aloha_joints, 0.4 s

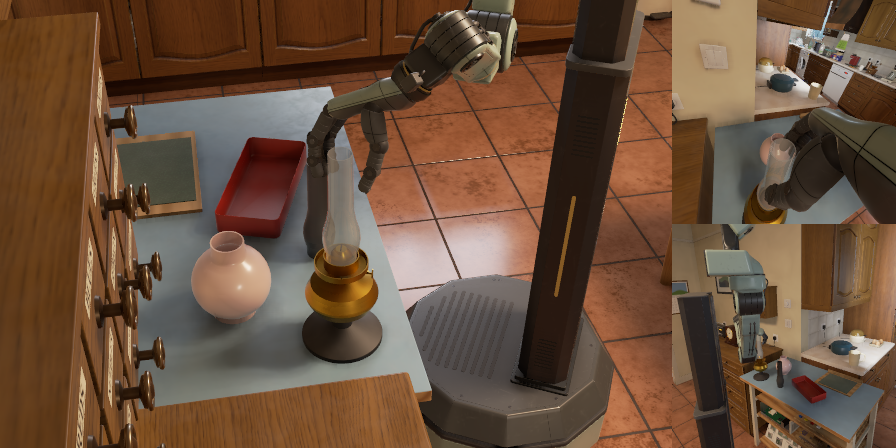R joints -92 30 92 -43 -104 93, 201 631 1157, 8 40 -91, 98 -19 0, 60, tips 19 16 149, 27 94 150, 5 95 150, -16 90 145. Torso joints 823. Base. Camera -188 1701 1964, 27 -73 -62, -94 -34 -1
[-1.608, 0.530, 1.614, -0.747, -1.821, 1.631, 0.52, 0.019, 0.016, 0.149, 0.027, 0.094, 0.150, 0.005, 0.095, 0.150, -0.016, 0.090, 0.145, 0.823, 0.000, 0.000, 0.000]

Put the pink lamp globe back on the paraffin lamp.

[-1.606, 0.493, 1.782, -0.773, -1.914, 1.536, 0.74, 0.019, 0.003, 0.149, 0.027, 0.108, 0.150, 0.006, 0.108, 0.150, -0.016, 0.109, 0.145, 0.823, 0.000, 0.000, 0.000]
